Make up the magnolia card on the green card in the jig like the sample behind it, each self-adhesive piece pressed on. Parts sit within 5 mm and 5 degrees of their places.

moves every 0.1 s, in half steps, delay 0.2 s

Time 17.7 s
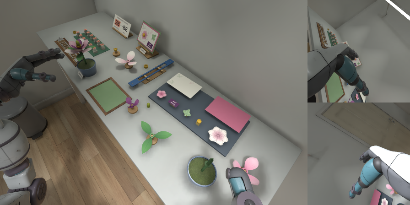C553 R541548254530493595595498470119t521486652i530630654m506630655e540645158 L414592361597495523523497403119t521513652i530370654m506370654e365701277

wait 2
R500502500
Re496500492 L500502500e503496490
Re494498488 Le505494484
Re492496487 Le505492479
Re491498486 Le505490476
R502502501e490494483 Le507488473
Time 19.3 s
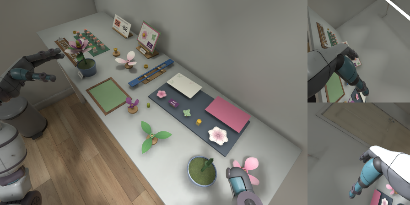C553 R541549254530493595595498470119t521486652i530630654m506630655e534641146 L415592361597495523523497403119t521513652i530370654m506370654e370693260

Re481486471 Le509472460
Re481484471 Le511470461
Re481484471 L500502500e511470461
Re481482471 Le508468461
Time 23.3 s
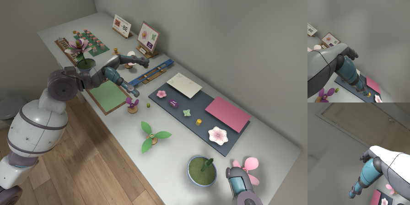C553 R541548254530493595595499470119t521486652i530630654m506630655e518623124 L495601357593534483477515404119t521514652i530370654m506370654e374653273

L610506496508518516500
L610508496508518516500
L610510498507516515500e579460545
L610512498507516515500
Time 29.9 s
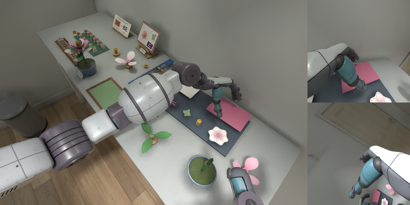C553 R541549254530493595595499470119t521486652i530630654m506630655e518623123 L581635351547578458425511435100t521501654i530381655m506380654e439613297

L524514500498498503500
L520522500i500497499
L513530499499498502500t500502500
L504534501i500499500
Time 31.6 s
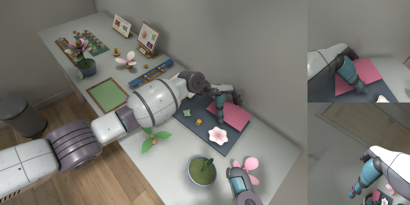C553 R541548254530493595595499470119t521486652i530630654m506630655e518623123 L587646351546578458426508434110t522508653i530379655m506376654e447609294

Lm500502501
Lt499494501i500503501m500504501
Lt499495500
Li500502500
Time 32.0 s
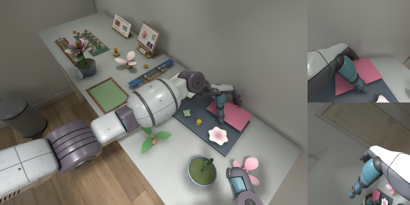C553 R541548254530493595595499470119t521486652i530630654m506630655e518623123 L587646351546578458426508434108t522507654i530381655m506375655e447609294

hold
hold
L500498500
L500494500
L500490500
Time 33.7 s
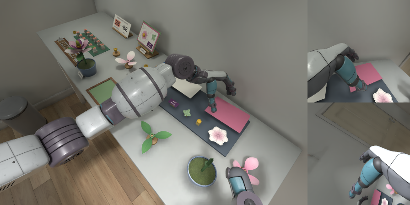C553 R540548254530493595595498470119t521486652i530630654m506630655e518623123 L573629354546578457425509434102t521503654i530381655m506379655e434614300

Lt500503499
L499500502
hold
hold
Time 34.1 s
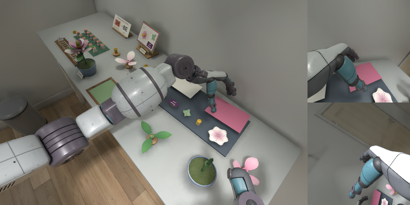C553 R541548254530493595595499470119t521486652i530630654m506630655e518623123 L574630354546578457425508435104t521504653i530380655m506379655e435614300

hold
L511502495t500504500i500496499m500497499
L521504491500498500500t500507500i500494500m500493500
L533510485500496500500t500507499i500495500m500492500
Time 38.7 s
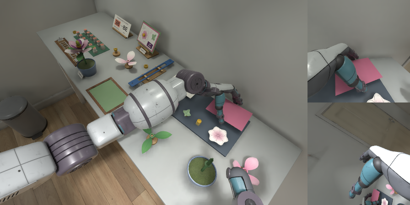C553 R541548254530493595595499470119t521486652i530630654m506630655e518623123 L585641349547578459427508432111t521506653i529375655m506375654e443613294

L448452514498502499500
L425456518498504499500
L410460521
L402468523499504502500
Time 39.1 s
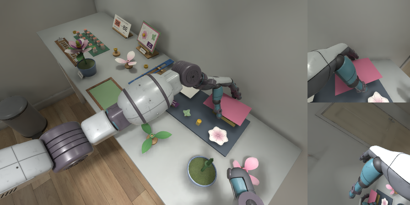C553 R541548254530493595595499470119t521486652i530630654m506630655e518623123 L577631351547578459427509432111t521506653i529375655m506375654e434616298

L399474523
L398480525498504499500
L396484524498504499500
L395488525497504500500
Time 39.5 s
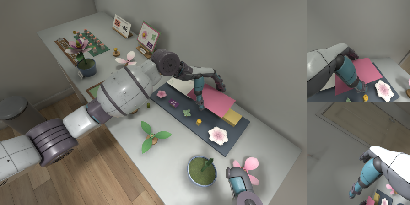C553 R541548254530493595595499470119t521486652i530630654m506630655e518623123 L556624356547578458426509433111t521506653i529375655m506375654e417622303

L395490525497504500500
L395494525499504502500
L395496525499504502500
L395498525
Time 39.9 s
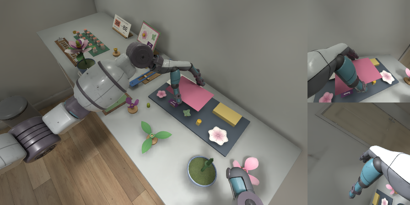C553 R541548254530493595595498470119t521486652i530630654m506630655e518623123 L534622361546578457425509435111t521506653i529375655m506375654e399625307

L395502525497504500500
L394504527500506500500
L394506527
L395508525497504500500
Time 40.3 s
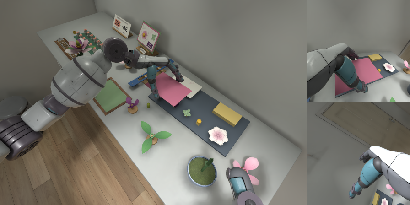C553 R541548254530493595595499470119t521486652i530630654m506630655e518623123 L511622366545578456423509436111t521506653i529375655m506375654e381626308

L395510525497504500500
L397514526
L397516526499504502500
L398520525
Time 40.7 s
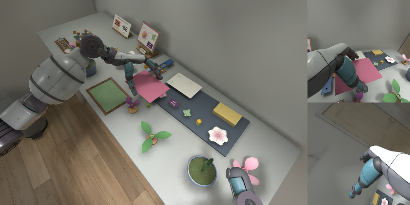C553 R541548254530493595595499470119t521486652i530630654m506630655e518623123 L489623371544578455422509438111t521506653i529375655m506375654e365626307

L398524525
L399530523500504500500
L401534524
L410540521
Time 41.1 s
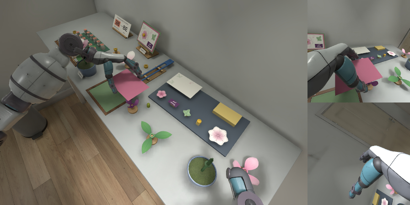C553 R541548254530493595595499470119t521486652i530630654m506630655e518623123 L467628376543578454421509439111t521506653i529375655m506375654e351626304

L423546518499502502500
L442548515
L460544511499502502500
L475536507
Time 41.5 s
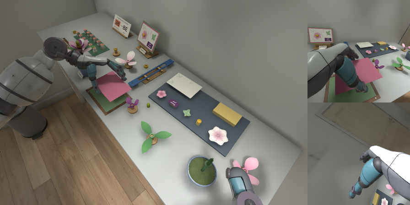C553 R541548254530493595595498470119t521486652i530630654m506630655e518623123 L449636380543578454420509441111t521506653i529375655m506375654e344628300

L488524503
L496512502
L500504500
hold
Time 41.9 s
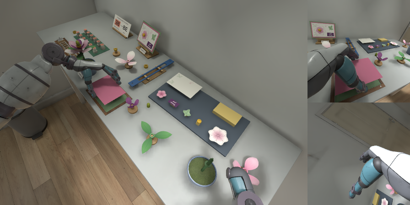C553 R541548254530493595595498470119t521486652i530630654m506630655e518623123 L444643381542577453419508441111t521506653i529375655m506375654e343629299

hold
L500508500500502500500
L501514498
L503520500
L502520501
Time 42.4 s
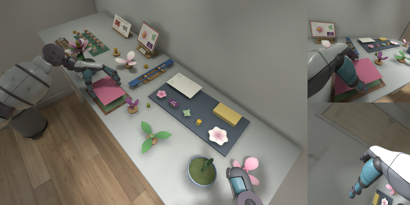C553 R541548254530493595595499470119t521486652i530630654m506630655e518623123 L445645381542578453419508442111t521506653i529375655m506375654e343629298

L500516500
L500510500
L500506500
L500504500t500497501m500503501
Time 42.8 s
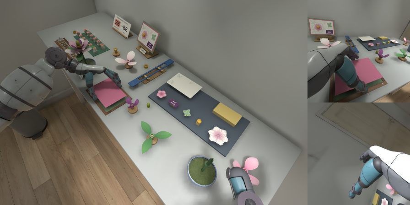C553 R541548254530493595595499470119t521486652i530630654m506630655e518623123 L445648381542578453419508442111t521506653i529375655m506375654e344630298

Lt500499500m500501500
Lt500501500m500499500
Li500499500
Lt500501500i500498500m500499500
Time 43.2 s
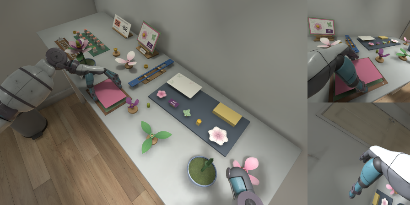C553 R541548254530493595595499470119t521486652i530630654m506630655e518623123 L445649381542578453419508442112t521508653i529375655m506374654e344630298

Lt500501500m500499500
Lt500503500i500498499m500497500
Lt500505499i500496499m500496500
Lm500498500
Lt501502500
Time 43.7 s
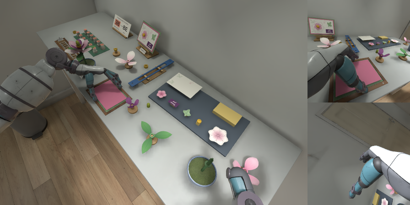C553 R541548254530493595595499470119t521486652i530630654m506630655e518623123 L445649381542578453419508442116t521510653i529376655m506372654e344630298

Li500498499
hold
hold
hold
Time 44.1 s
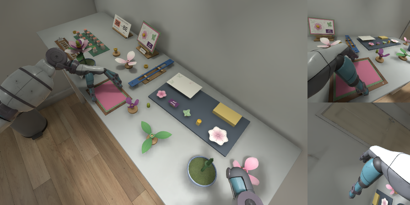C553 R541548254530493595595499470119t521486652i530630654m506630655e518623123 L445649381542578453419508442119t521513652i529374655m506371654e344630298

hold
hold
L498490499498500503500
L495482494495500506500
L480482483495500506500
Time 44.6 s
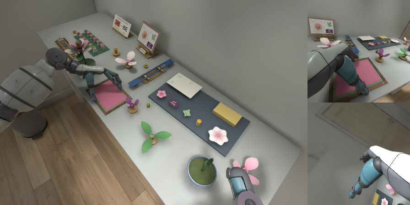C553 R541548254530493595595499470119t521486652i530630654m506630655e518623123 L445648381541578452419507442119t522513652i529377655m506371654e344630298

L464490471495500506500
L453494463494500508500
L452496460493500507500
L462504467
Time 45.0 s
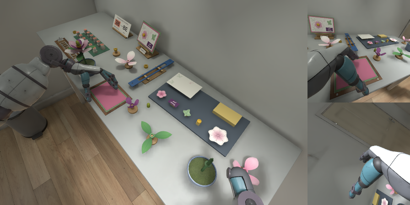C553 R541548254530493595595499470119t521486652i530630654m506630655e518623123 L438646375537578449419501442119t522513652i529377655m506371654e337628296

L472512477
L487512488499502502500
L497510498
L502506501
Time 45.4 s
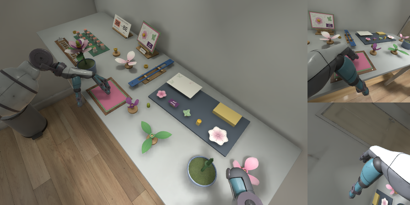C553 R541548254530493595595499470119t521486652i530630654m506630655e518623123 L432647370536578448419498442119t522513652i529377655m506371654e331630291

L500506500
L500506500
hold
hold
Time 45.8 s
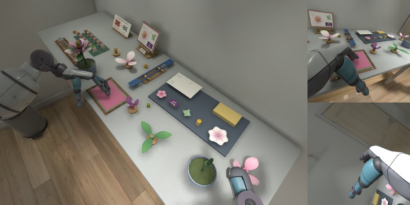C553 R541548254530493595595499470119t521486652i530630654m506630655e518623123 L432648370535578448419498442119t522513652i529377655m507371654e332630291

L500504500m498501501
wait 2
L504492501t500495501i501499499m499505500
L512478501500500500500t500493502i501497499m499501500
L530466507t500486503i500501500m500503500
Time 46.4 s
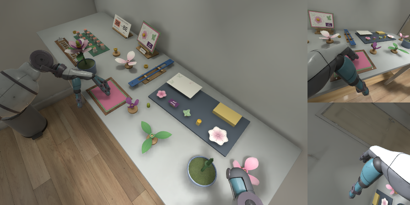C553 R541548254530493595595499470119t521486652i530630654m506630655e518623123 L432648370536578448419498442117t522512652i529378656m506372655e332630291

L549462511501498498500t500480503i500506501m500505501
L571464515t500502499i500495498m500503500
L589470517501498498500t500505499m500501500e557492537
L598476519502498497500t500512498i501487497
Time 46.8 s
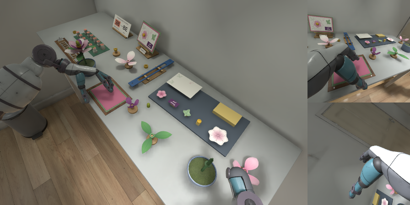C553 R541548254530493595595498470119t521486652i530630654m506630655e518623123 L442640372537578449419499441094t522496655i529387658m506377655e337628297

L600484518
L600486518504496498500i500495498
L601490521504496498500i500500499
L601492521502496497500
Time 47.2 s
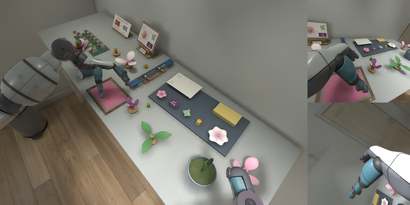C553 R541548254530493595595499470119t521486652i530630654m506630655e518623124 L463636376538578450420501441112t522508653i530375655m506376655e351625305

L602494520502496497500i500501500
L602496520504496498500
L602498520504496498500
L602500520504496495500
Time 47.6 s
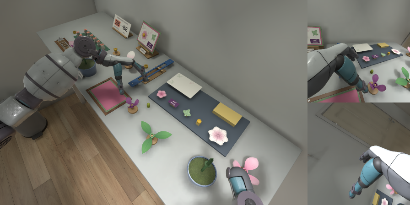C553 R541548254530493595595499470119t521486652i530630654m506630655e518623124 L484634381540578451421503439111t522508653i530376655m506376655e368623311

L603502518
L603504518504496498500
L602506520504496498500
L602508520504496498500
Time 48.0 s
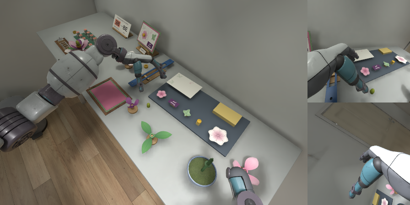C553 R541548254530493595595499470119t521486652i530630654m506630655e518623124 L506634385542578453422505438111t522508653i530377655m506376655e388619313

L602510520504496498500
L596512518504496498500
L587514516504498498500
L574514514504498498500
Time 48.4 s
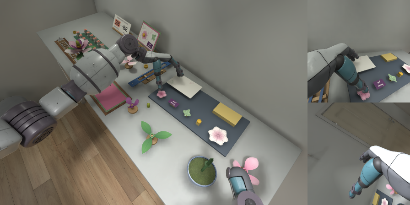C553 R541548254530493595595499470119t521486652i530630654m506630655e518623124 L527636390544578455423507437111t522508653i530377655m506376655e408612314

L559516511504496498500
L540516507
L524514505
L512508501
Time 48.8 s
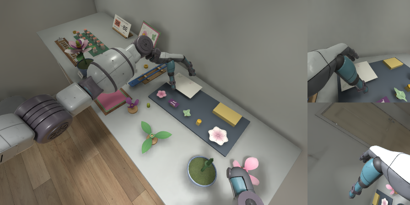C553 R541548254530493595595499470119t521486652i530630654m506630655e518623123 L540639392545578456424508436111t522508653i530377655m506376655e422604314

hold
hold
hold
L499508502
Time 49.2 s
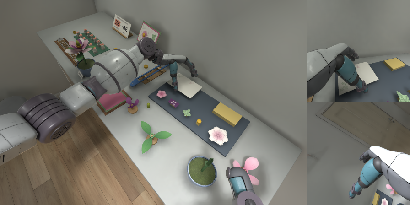C553 R541548254530493595595499470119t521486652i530630654m506630655e518623123 L541640393546578457424509436111t522508653i530377655m506376655e424604313

L500516503
L502522501
L502522501
L500516500
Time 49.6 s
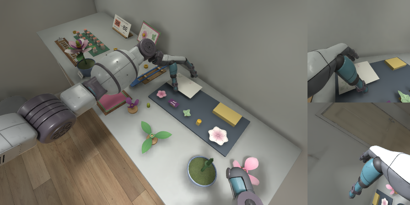C553 R541548254530493595595499470119t521486652i530630654m506630655e518623123 L541643393546578457424509436111t522508653i530377655m506376655e424603313

L500510500
L500506500
L500504500
hold
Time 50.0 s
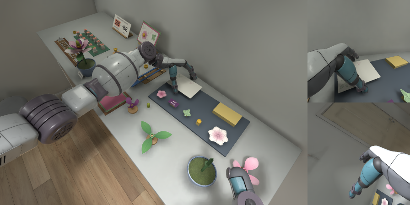C553 R541548254530493595595499470119t521486652i530630654m506630655e518623123 L541645393546578457424509436111t522508653i530377655m506376655e425604313

Lt500499500i500501500m500501500
Lt500496500i500504500m500505500
Lt500492500i500504500
Lt500496500i500504500m500505500
Lt500497500i500504500m500505500
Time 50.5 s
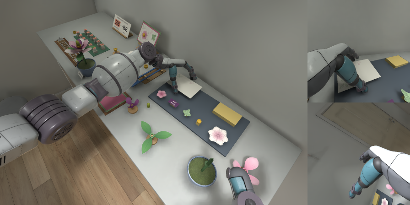C553 R541548254530493595595499470119t521486652i530630654m506630655e518623123 L541646393546578457424509436105t522505654i530379655m506379655e425604313

Lt500502500i500504500m500505500
Lt500499500i500499500m500499500
Lt500496500i500499500m500499500
hold
Li500501500m500501500
